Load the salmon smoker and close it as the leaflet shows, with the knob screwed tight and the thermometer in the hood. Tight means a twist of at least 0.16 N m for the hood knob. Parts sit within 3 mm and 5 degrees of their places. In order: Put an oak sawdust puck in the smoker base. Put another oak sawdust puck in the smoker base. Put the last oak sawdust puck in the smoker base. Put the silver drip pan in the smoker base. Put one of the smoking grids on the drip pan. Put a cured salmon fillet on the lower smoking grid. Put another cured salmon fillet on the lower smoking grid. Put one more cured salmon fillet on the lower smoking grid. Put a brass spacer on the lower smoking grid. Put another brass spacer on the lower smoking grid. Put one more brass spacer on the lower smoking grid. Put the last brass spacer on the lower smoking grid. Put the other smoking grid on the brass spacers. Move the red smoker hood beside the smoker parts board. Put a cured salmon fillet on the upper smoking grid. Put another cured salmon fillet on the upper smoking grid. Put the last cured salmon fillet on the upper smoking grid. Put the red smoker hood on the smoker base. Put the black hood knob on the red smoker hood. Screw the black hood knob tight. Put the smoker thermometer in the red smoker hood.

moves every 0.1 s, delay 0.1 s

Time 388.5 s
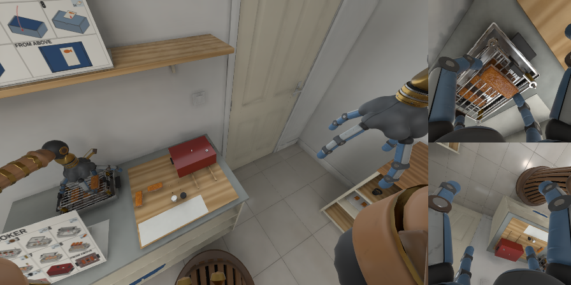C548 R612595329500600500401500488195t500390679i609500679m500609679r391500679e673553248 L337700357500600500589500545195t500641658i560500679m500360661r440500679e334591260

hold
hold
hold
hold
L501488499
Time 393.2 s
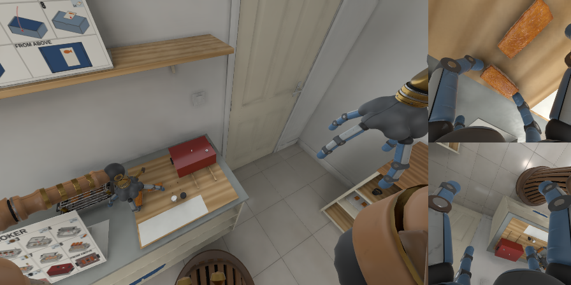C548 R612595329500600500401500488195t500390679i609500679m500609679r391500679e672553248 L395720342500600500595500531195t500641658i557500680m500360661r443500680e340605265

Li496500501r504500501
Li495500501r504500501
Li494500500r505500500
Li494500500r506500500
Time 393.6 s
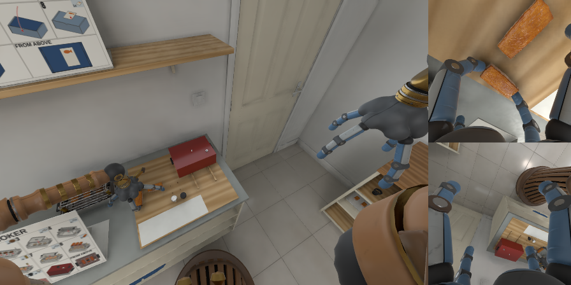C548 R612595329500600500401500488195t500390679i609500679m500609679r391500679e672553248 L395720342500600500595500531195t500641658i552500681m500360661r447500681e340605265

Li493500499r506500500
hold
Lr506500499
hold
L500498499
L499488499
L498475499e494485498
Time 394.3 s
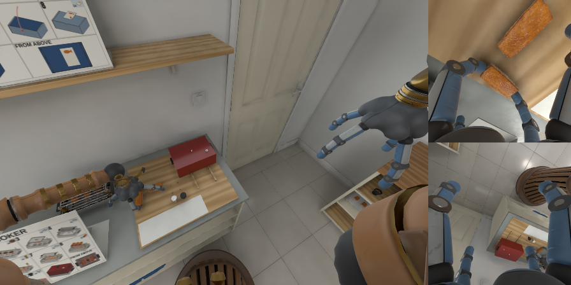C548 R612595329500600500401500488195t500390679i609500679m500609679r391500679e672553248 L395720342500600500595500531195t500641658i551500681m500360661r448500682e340605265

L492462500500499500500e491475497
L485455501e490470495
L473459502500498500500e490472489
L462467503500497500500e491474486
